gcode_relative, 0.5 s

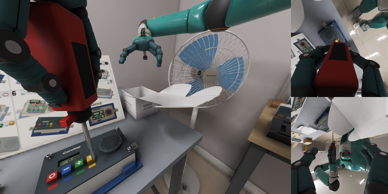R 434 -313 246, -51 65 -57, -78 -62 -1, 111, tips 0 -65 146, 12 64 147, -12 64 147. L 328 -89 220, 3 0 -100, -69 72 -2, 35, tips 0 25 144, 12 -27 146, -12 -27 147. Base. Head -46 22. Camera 173 -67 254, 64 -67 -37, -72 -69 0

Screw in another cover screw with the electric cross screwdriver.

T1 G91 G1 X0.0 Y0.0 Z0.0 A0.0 B0.0 C0.0 S111.6
T2 G91 G1 X-11.2 Y-59.6 Z-1.3 A-0.1 B0.2 C-3.6 S20.4
